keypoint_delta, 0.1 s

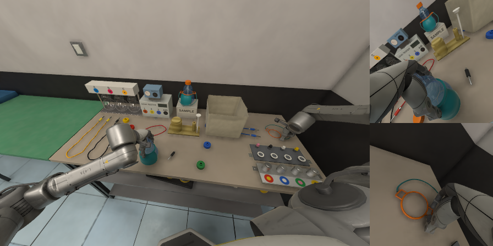R 625 599 522, 0 100 0, 77 0 64, 8, tips 17 34 122, 18 70 123, 7 47 76, -11 44 67. L -189 517 385, 0 100 0, -10 0 -99, 74, tips 11 -1 133, 26 -91 136, 7 -92 136, -11 -85 131. Base. Head -18 42. Camera 603, 0 67 74, 100 0 0

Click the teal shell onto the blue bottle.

R500502500506501505494501495t501505498i501495499m500500500r500500500 L500500500500499496501499505t500500500i500499500m500499500r500498500 B500500500
